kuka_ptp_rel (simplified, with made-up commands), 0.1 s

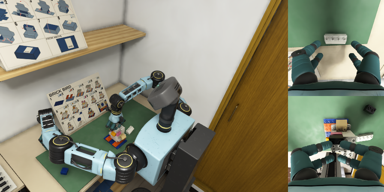R joints 104 27 -104 112 -81 79 -8, 389 -46 122, -1 -1 -100, 1 -100 1, 14, tips 19 -15 109, 19 16 109, -19 11 107, -19 -12 107. L joints 90 30 -105 53 99 -78 -70, 611 258 58, 0 0 -100, 5 100 0, 72, tips 18 44 131, 19 -44 131, -19 -44 131, -19 44 131. Torso joints 658. Base. Camera -180 582 1027, 43 -68 -59, -78 -61 14

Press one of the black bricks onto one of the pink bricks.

R: PTP_REL {A1 -0.09, A2 0.00, A3 -0.06, A4 0.04, A5 -0.12, A6 -0.08, A7 0.04}
R: GRIP(0.0)
L: GRIP(72.7)
